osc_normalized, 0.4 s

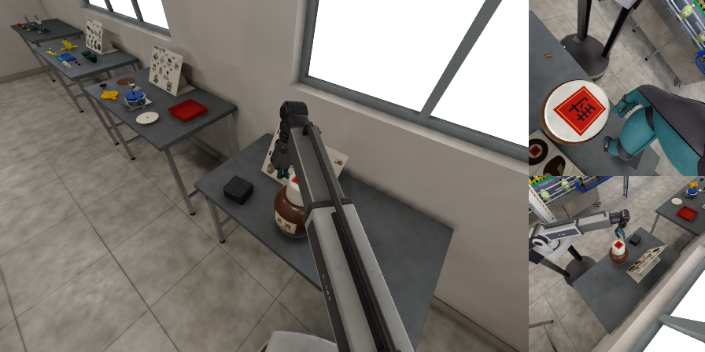R 604 360 361, 41 -4 -91, -91 10 -41, 45, tips 15 18 122, 24 77 123, 6 78 122, -8 31 78, -18 32 70. Base. Head 24 47. Camera 26 205 957, 62 28 -73, 41 -91 0

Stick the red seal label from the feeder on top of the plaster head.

[0.054, -0.248, -0.027, 0.000, 0.000, 0.000, 0.04, 0.000, 0.000, 0.000, 0.000, 0.000, 0.000, 0.000, 0.000, 0.000, 0.000, 0.000, 0.000, 0.000, 0.000, 0.000, 0.000, 0.000, 0.000, 0.000, 0.000]
